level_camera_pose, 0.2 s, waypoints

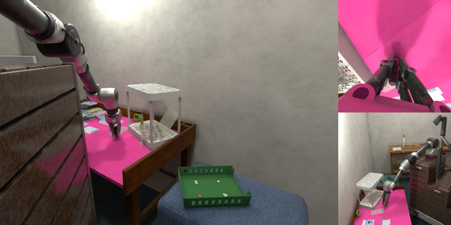R -315 432 1002, -1 96 28, -100 0 -5, 16. Camera 477, 0 29 96, 100 -1 0
R421608500499596528400500495016

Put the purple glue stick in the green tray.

R422598499499596528400500495000
